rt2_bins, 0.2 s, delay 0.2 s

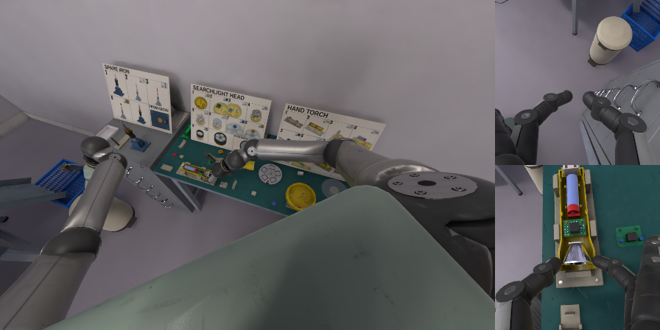R 555 -19 46, 40 48 -78, 74 -68 -4, 38, tips 0 -29 145, 23 88 141, 0 26 146, -23 92 138. L 658 435 106, 4 54 -84, 100 -7 0, 12, tips 0 16 145, 23 -102 129, 0 -14 146, -23 -101 131. Base. Head -23 57. Camera 119 -27 748, 49 -21 -84, -39 -92 0

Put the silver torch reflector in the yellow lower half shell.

0 128 128 128 128 128 128 173 128 127 128 128 128 128 128 129 128 128 128 128 128 128 128 128 128 128 231 128 128 128 128 128 128 128 128 128 128 128 128 128 128 128 128 128
